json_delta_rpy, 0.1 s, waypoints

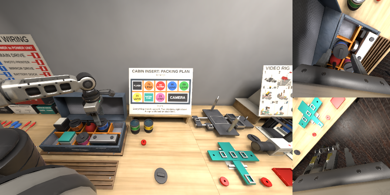R 330 -351 272, 0 0 -100, 0 -100 0, 22. L 297 438 131, 1 0 -100, -76 -64 -1, 62. Base. Head 31 34. Camera 115 46 507, 70 43 -57, 52 -85 0

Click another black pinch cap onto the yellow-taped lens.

{"right": {"position": {"x": 1.1, "y": 0.4, "z": -0.1}, "rotation": {"roll": 0.0, "pitch": 0.0, "yaw": 0.6}}, "left": {"position": {"x": 6.4, "y": -66.8, "z": 30.9}, "rotation": {"roll": -0.2, "pitch": 0.2, "yaw": -4.8}}, "head": {"pan": -0.1, "tilt": 0.0}}
